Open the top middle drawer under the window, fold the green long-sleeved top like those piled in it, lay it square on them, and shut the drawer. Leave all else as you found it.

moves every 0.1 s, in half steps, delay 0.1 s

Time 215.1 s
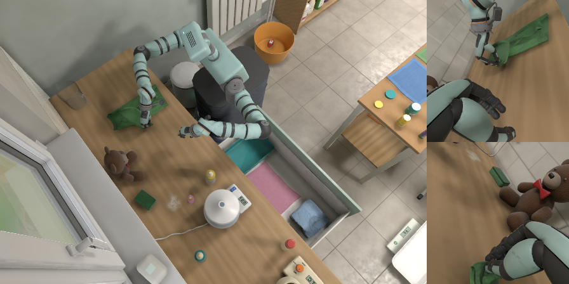C569 R407895426500600500468500405000t513532605i518542605m504540605e398863521 L462880404500600500598500480023t513478604i517443605m503443606e555855402

R502496507500502500500
R507490520500506500500
R514484536498512500500
R516484543498514500500
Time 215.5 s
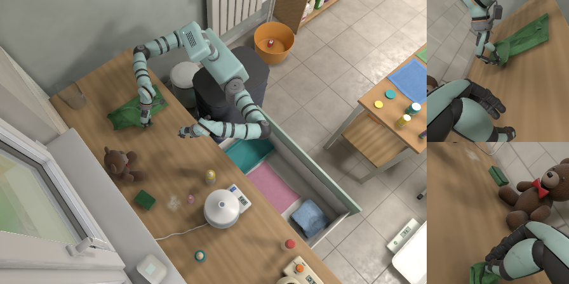C569 R408894429500600500465500406000t513532605i518542605m504540605e397861524 L462880404500600500598500480023t513478604i517443605m503443606e555855402

R516486545500514500500
R516490545502514499500
R514492546502516499500
R514494546500518500500
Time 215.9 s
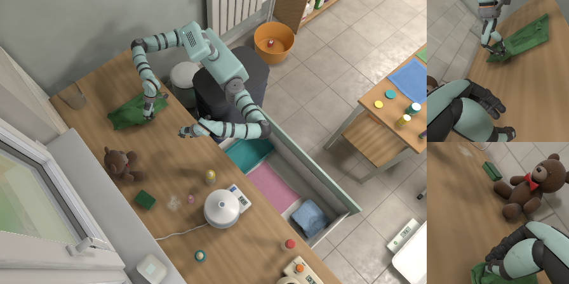C569 R411892438500600500455500411000t513532605i518542605m504540605e395856530 L462880404500600500598500480023t513478604i517443605m503443606e555855402

R514496546500518500500
R512502546500520500500
R510506545500522500500
R510508545502522500500
